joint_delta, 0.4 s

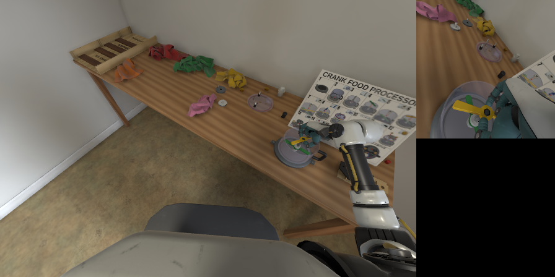R joints 9 41 100 53 -71 -2, 476 -385 104, -5 15 -99, 98 20 -2, 11, tips 17 28 107, 18 64 108, 6 44 64, -10 42 58, -22 42 52. Torso joints 456. Base. Head 4 56. Camera 62 0 687, 56 4 -83, 7 -100 0

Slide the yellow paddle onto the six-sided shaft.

R496490488494510488489t500503499i500495498m500500500r500499501l500500500 B500500500
